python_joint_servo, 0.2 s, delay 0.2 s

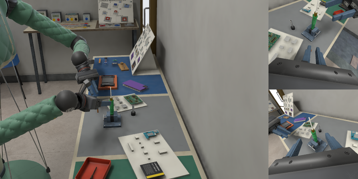R joints 2 34 1 115 82 -59 136, 703 -297 144, 54 76 -37, 81 -58 0, 80. L joints 48 31 -75 119 -149 54 31, 640 -125 107, 43 -63 -65, -82 -57 0, 17. Torso joints 779. Base. Camera 903 -1485 743, -4 91 -42, 100 3 -2
right.servo_j([0.029, 0.598, 0.013, 2.007, 1.426, -1.030, 2.368])
right.gripper.move(0.080)
left.servo_j([0.830, 0.544, -1.312, 2.083, -2.607, 0.947, 0.541])
left.gripper.move(0.017)
torso.move(0.779)
base.move(0.000, 0.000, 0.000)

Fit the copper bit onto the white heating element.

left.servo_j([0.778, 0.551, -1.339, 2.037, -2.663, 0.878, 0.533])
left.gripper.move(0.016)
